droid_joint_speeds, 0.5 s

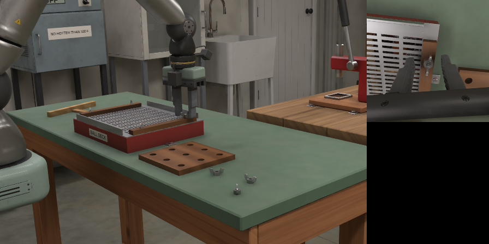R joints 15 27 7 107 -5 46 -16, 524 -76 70, 0 0 -100, 19 -98 0, 38. Torso joints 505. Base. Camera -276 -1129 369, 58 78 -24, 79 -61 -5

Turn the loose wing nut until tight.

[0.45, 0.06, 0.56, 0.00, -0.36, 0.05, -1.94, 0.66, 0.000, 0.000, 0.000, 0.000]
